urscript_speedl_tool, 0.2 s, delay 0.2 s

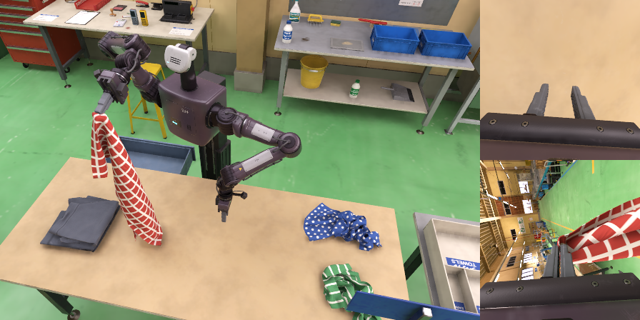R -438 637 829, -27 30 -91, 8 95 28, 2. L -58 1318 896, -4 98 -20, -19 -21 -96, 36. Base. Camera 2217, 1 72 70, 100 -1 0

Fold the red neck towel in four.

speedl(in_tool([-0.079, 0.052, 0.092, -0.02, -0.29, -0.10]), a=5) # right
rq_move(255) # right
speedl(in_tool([-0.002, 0.000, -0.001, 0.00, 0.00, 0.00]), a=5) # left
rq_move(171) # left
set_base([0.000, 0.000, 0.00])
